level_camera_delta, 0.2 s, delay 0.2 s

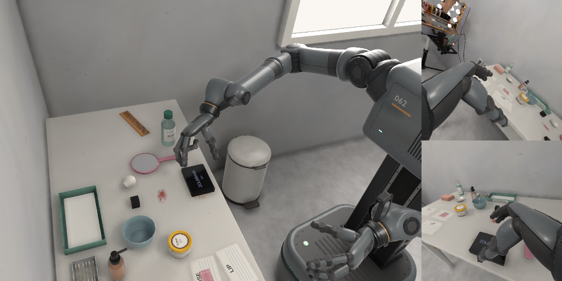R 30 753 734, 20 76 -62, -92 -8 -39, 88, tips 17 -5 124, 28 99 125, 6 99 125, -13 40 67. L 308 729 447, -91 32 27, 28 0 96, 96, tips 17 13 122, 29 -106 124, 6 -107 125, -18 -107 121. Camera 838, 6 68 73, 100 -8 0

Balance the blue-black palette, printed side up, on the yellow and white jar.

R498543487503495500499t500500500i500500500m500500500r500500500 L500500500500500500500
